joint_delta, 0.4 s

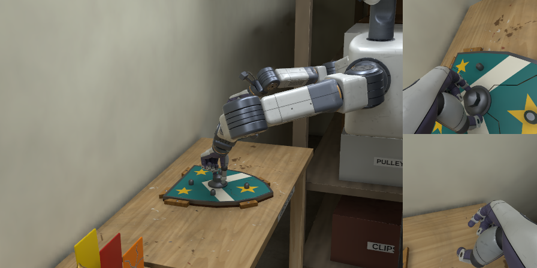R joints 50 53 -60 113 29 -70 103, 600 -221 149, 28 40 -87, 81 -59 -1, 28, tips 15 17 124, 15 76 125, 7 44 74, -10 40 66, -21 39 60. L joints 83 42 -112 104 53 -32 37, 532 99 50, 0 0 -100, -70 71 0, 30, tips 15 -16 124, 15 -78 125, 6 -44 74, -9 -40 66, -22 -39 59. Torso joints 774. Camera -47 1657 791, 36 -87 -33, -93 -37 -3

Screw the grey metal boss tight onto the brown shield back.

R500499500501499498501501t500500500i500500500m500500500r500500500l500500500 L509517478547445491561485i501511499m500500500r500500500l500500500
